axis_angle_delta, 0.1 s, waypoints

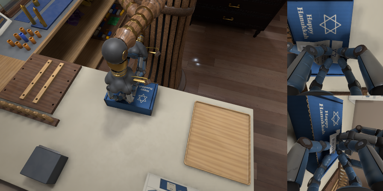R 481 -25 911, 87 5 -50, 40 -68 61, 35, tips 0 -29 176, 26 0 177, 0 25 177, -29 0 177. L 561 -21 893, 1 0 -100, 66 75 1, 25, tips 0 22 178, 23 0 179, 0 -23 179, -23 1 179. Base. Camera 879 185 1555, -45 -16 -88, -31 95 -2

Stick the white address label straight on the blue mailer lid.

right position: 0.1 0.2 0.0; rotation: -0.15 0.98 -0.12 0.8; gripper: 6.0; thumb: 0.0 -1.1 0.4; index: 1.3 0.0 0.2; middle: 0.0 1.4 0.2; ring: -1.0 0.0 0.2
left position: -0.1 0.1 -0.5; rotation: 0.09 1.00 -0.04 0.6; gripper: 3.2; thumb: 0.0 0.8 0.3; index: -0.1 0.0 0.1; middle: 0.0 0.0 0.0; ring: -0.3 0.0 0.2
base: 0.0 0.0 0.0
